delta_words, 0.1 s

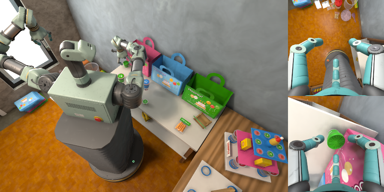R -172 963 1046, 14 98 17, 76 -22 62, 65, tips 0 -41 146, 35 20 147, -35 20 146. L -670 660 889, -13 95 28, 45 -19 87, 71, tips 0 44 146, 38 -22 147, -38 -22 146. Base. Camera 1033, 0 82 57, 100 0 0

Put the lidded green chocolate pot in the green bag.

R right 3 down 20 away 3 tipaway 0 close 5t500504500i496498500m503498500 L right 0 open 1t500500500i500500500m500500500 B500500500
